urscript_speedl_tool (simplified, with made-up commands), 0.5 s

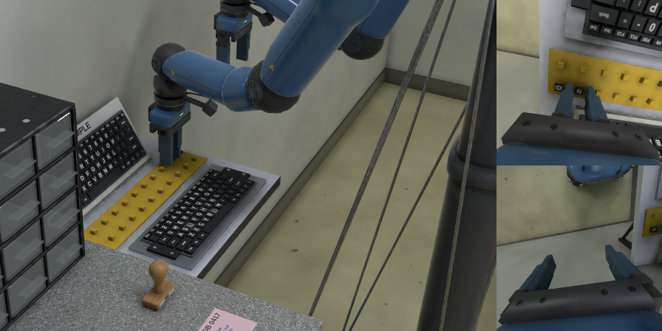R 5 806 1782, 0 100 0, -42 0 -91, 94. L -123 927 1549, 0 100 0, -41 0 -91, 25. Base. Camera 952, 3 52 85, 100 -5 0

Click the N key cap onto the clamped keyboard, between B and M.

right: speedl(in_tool([0.000, 0.000, 0.000, 0.00, 0.00, 0.00]), a=5)
right: rq_move(0)
left: speedl(in_tool([0.003, 0.001, -0.011, 0.00, 0.00, 0.00]), a=5)
left: rq_move(217)
set_base([0.000, 0.000, 0.000])
